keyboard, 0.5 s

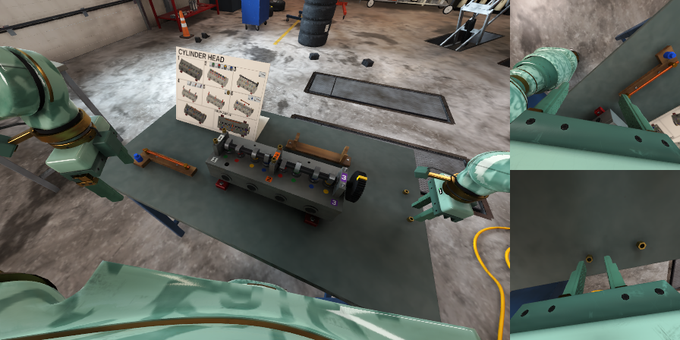R 495 487 204, -1 100 0, 40 0 92, 34. L -298 314 214, 0 100 0, -19 -1 98, 92. Base. Camera 530, 0 80 59, 100 0 0

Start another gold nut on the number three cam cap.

R> a2 f10 s7 q3
